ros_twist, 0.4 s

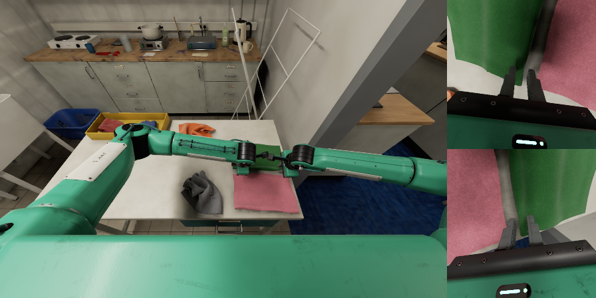R 501 -279 892, 33 0 -94, 94 0 33, 20. L 511 -81 893, 32 0 -95, -95 0 -32, 20. Base. Head 0 52. Camera 131 -2 1517, 62 0 -79, 0 -100 0

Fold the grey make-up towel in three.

right_twist: {linear: {x: -0.013, y: 0.000, z: 0.075}, angular: {x: -0.02, y: 0.29, z: 0.00}}
right_gripper: {position: 0.020}
left_twist: {linear: {x: -0.012, y: 0.000, z: 0.075}, angular: {x: 0.00, y: 0.29, z: -0.02}}
left_gripper: {position: 0.020}
cmd_vel: {linear: {x: 0.000, y: 0.000}, angular: {z: 0.000}}
head: {pan: 0.00, tilt: 0.00}
